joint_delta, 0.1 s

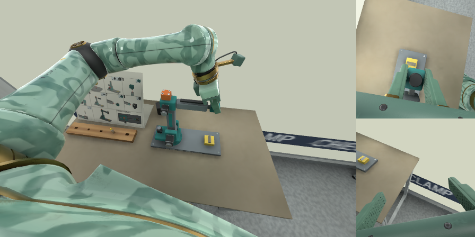R joints 143 18 98 127 32 133 122, 290 -471 353, 77 40 -50, 61 -69 38, 110. L joints 92 29 -79 109 114 -87 28, 442 6 278, 10 -43 -90, -97 -23 0, 27. Torso joints 371. Base. Head 21 52. Camera 125 27 580, 57 22 -79, 36 -93 0

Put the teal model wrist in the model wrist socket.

L499504500503500500499494 B500500500
